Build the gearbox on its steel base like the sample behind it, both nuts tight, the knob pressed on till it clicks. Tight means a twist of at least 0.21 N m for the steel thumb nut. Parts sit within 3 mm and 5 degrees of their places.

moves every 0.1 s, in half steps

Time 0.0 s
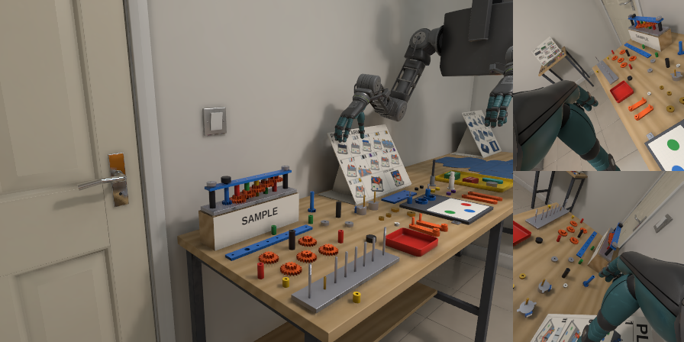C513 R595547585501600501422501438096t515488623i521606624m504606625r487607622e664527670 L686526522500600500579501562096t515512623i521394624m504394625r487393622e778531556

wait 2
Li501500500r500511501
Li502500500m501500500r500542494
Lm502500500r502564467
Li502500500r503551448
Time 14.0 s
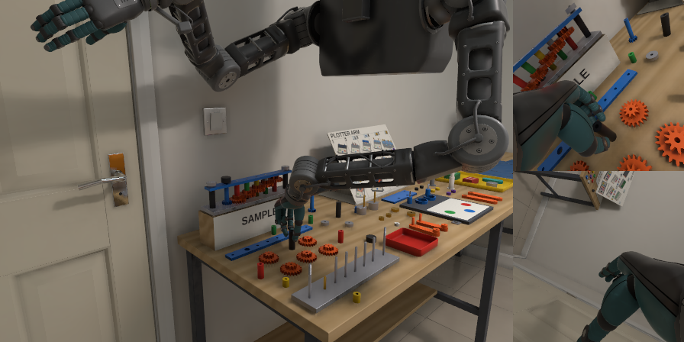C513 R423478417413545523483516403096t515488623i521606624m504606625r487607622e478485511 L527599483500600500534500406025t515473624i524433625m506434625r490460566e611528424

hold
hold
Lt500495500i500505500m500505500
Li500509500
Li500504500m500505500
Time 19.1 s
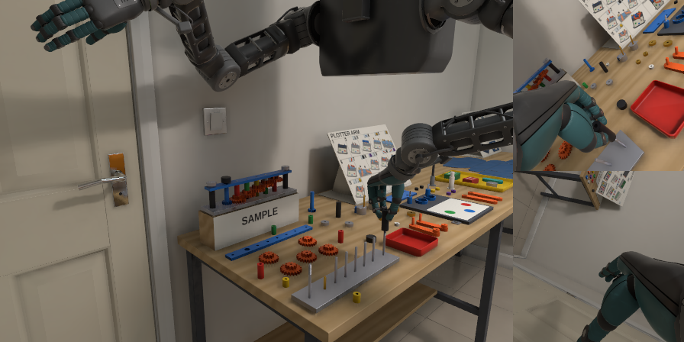C513 R423478417413545523483516403096t515488623i521606624m504606625r487607622e478485511 L585579465501600501534501406010t515467624i524441626m506442625r490457556e660496399

L500554502
L502554500
L500554500
L500552500
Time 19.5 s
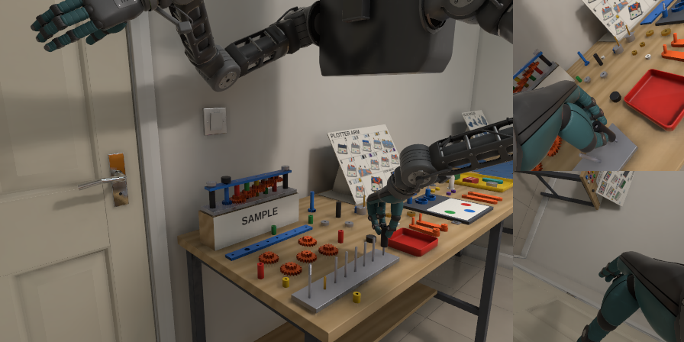C513 R423478417413545523483516403096t515488623i521606624m504606625r487607622e478485511 L585591465501600501534501406010t515467624i524441626m506442625r490457556e659501402

L500536500
L500518500
L500506500
hold
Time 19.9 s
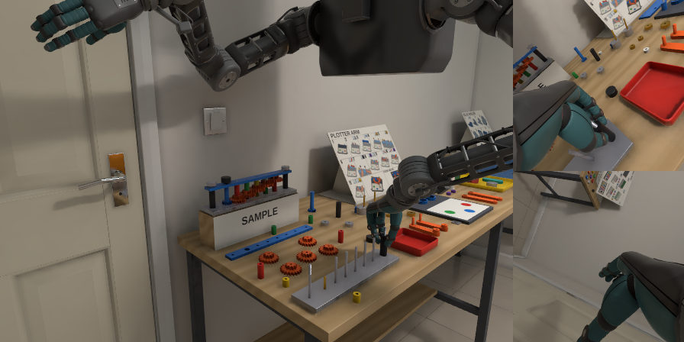C513 R423478417413545523483516403096t515488623i521606624m504606625r487607622e478485511 L585596465501600501534501406010t515467624i524441626m506442625r490457556e657504403

hold
Lt500496499i500502499m500501499
Lt500501500i500501500m500501500
Lt500502500i500498500m500498500
Lt500504500i500496500m500496500
Li500496500m500495500
Li500496500m500495500r500500501
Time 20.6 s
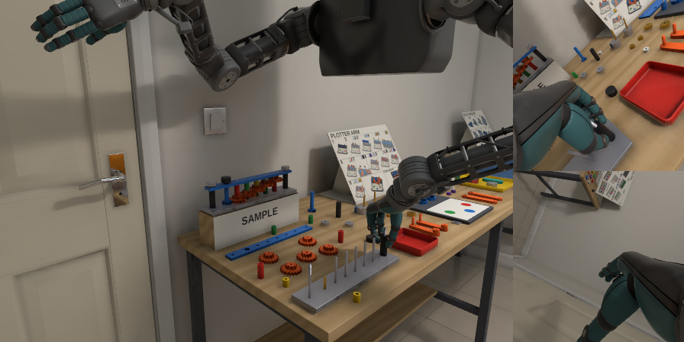C513 R423478417413545523483516403096t515488623i521606624m504606625r487607622e478485511 L585596465501600501534501406018t515470624i524437626m506439625r490457556e657504403

Li500498500r500501505
Lr500503506
L500498500r500503507
L500496500r500501505
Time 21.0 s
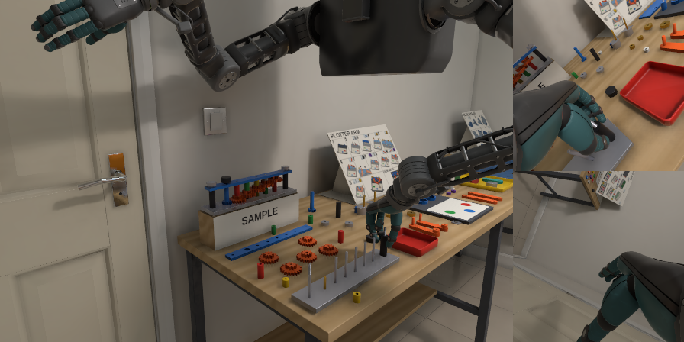C513 R423478417413545523483516403096t515488623i521606624m504606625r487607622e478485511 L585596465501600501534501406021t515471624i524435626m506436625r490460562e657504403

L500490500r500500504
L500478500498500500500
L500460500497500503500t500499500
L500442500
